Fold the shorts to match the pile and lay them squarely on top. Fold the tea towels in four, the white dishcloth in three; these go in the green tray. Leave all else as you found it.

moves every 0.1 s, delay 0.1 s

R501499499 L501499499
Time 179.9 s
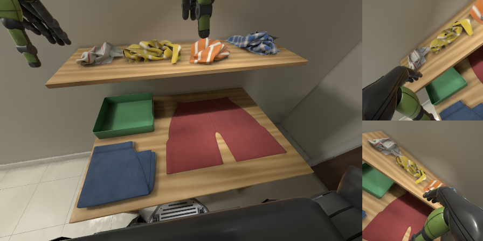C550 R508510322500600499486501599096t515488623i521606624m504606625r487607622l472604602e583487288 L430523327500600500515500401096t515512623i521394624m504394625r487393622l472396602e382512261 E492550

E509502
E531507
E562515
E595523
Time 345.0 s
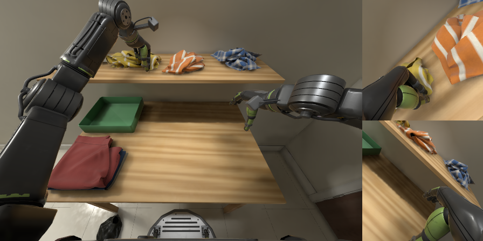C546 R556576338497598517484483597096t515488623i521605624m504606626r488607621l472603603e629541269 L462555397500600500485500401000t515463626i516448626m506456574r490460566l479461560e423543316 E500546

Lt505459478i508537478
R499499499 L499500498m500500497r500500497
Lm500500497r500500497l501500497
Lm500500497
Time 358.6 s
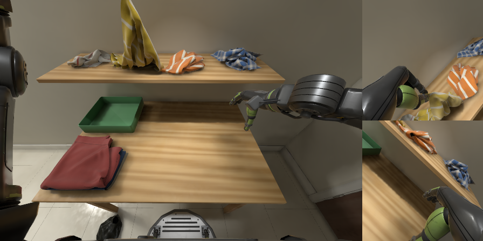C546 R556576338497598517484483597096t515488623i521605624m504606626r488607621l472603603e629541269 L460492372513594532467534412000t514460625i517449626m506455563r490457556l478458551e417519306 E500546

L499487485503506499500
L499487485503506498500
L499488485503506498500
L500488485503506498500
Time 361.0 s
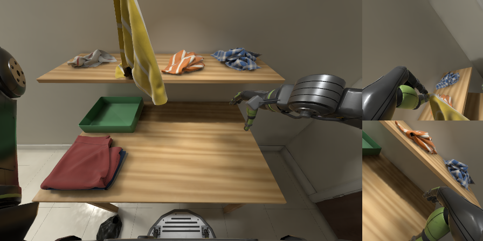C546 R556576338497598517483483597096t515488623i521605624m504606626r488607621l472603603e629541269 L473476344542584535436555446000t514460625i517449626m506455563r490457556l478458551e415520306 E500546

L511498493501504499500
L511498493501505499500
L511498494501505499500
L511499494501504499500
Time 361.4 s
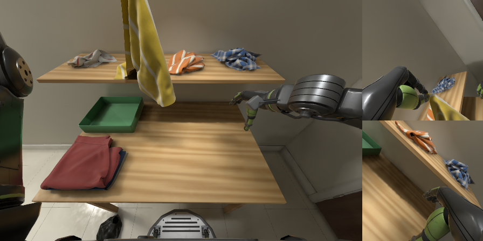C546 R556576338497598517483483597096t515488623i521605624m504606626r488607621l472603603e629541269 L478476341545583533434556451000t513460625i517449626m506455563r490457556l478458551e417520307 E500546

L511499494501504499500
L511499494501504499500
L511499495501504499500e502500501
L506499496e500499500
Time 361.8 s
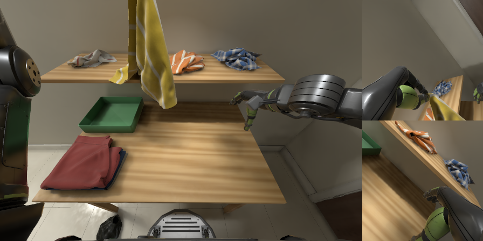C546 R556576338497598517484483597096t515488623i521605624m504606626r488607621l472603603e629541269 L484476339548582531431558456000t513460625i517449626m506455563r490457556l478458551e419521308 E500546

hold
hold
hold
hold
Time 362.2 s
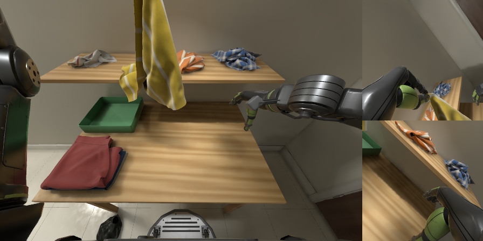C546 R556576338497598517483483597096t515488623i521605624m504606626r488607621l472603603e629541269 L484476339549582531431558456000t513460625i517449626m506455563r490457556l478458551e419521308 E500546

hold
hold
hold
hold
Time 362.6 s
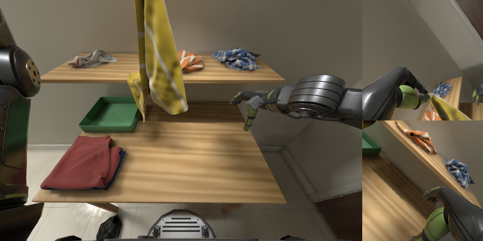C546 R556576338497598517484483597096t515488623i521605624m504606626r488607621l472603603e629541269 L484476339549582531431558456000t513460625i517449626m506455563r490457556l478458551e419521308 E500546

hold
hold
hold
hold
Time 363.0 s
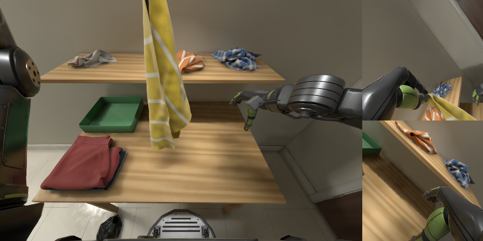C546 R556576338497598517484483597096t515488623i521605624m504606626r488607621l472603603e629541269 L484476339549582531431558456000t513460625i517449626m506455563r490457556l478458551e419521308 E500546

hold
hold
hold
hold
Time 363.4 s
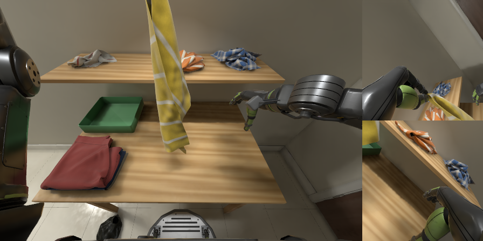C546 R556576338497598517484483597096t515488623i521605624m504606626r488607621l472603603e629541269 L484476339549582531431558456000t513460625i517449626m506455563r490457556l478458551e419521308 E500546

hold
hold
hold
hold
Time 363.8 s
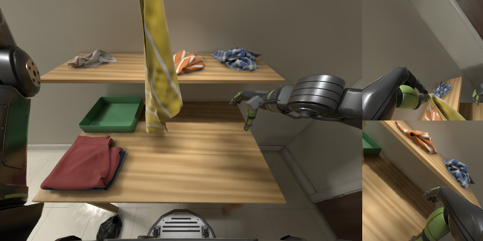C546 R556576338497598517483483597096t515488623i521605624m504606626r488607621l472603603e629541269 L484476339549582531431558456000t513460625i517449626m506455563r490457556l478458551e419521308 E500546

hold
hold
hold
hold
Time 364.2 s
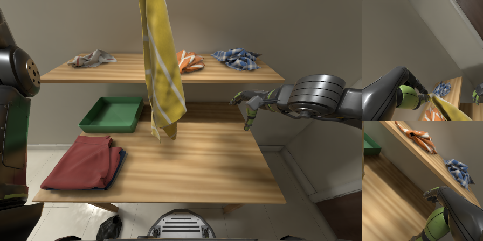C546 R556576338497598517483483597096t515488623i521605624m504606626r488607621l472603603e629541269 L484476339549582531431558456000t513460625i517449626m506455563r490457556l478458551e419521308 E500546

hold
hold
hold
hold
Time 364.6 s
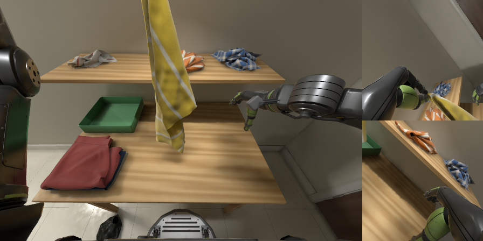C546 R556576338497598517483483597096t515488623i521605624m504606626r488607621l472603603e629541269 L484476339549582531431558456000t513460625i517449626m506455563r490457556l478458551e419521308 E500546

hold
hold
hold
hold
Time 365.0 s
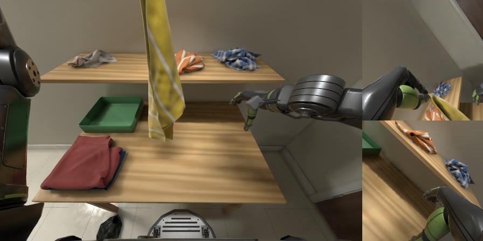C546 R556576338497598517483483597096t515488623i521605624m504606626r488607621l472603603e629541269 L484476339549582531431558456000t513460625i517449626m506455563r490457556l478458551e419521308 E500546

hold
hold
hold
L503497496500501500500
